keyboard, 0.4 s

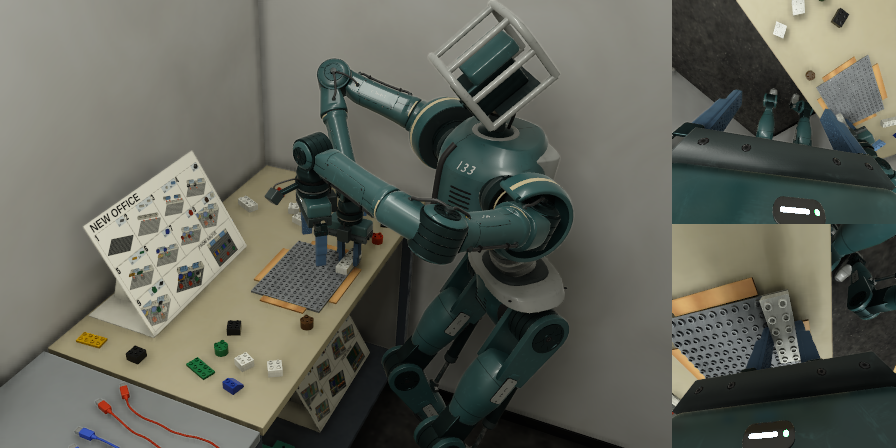R 43 1076 1571, 0 100 0, 90 0 -43, 31. L -38 806 1232, 0 100 0, -26 0 96, 110. Base. Camera 1103, 0 52 85, 100 -1 0

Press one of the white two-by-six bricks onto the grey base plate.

R> d2 r1 x31
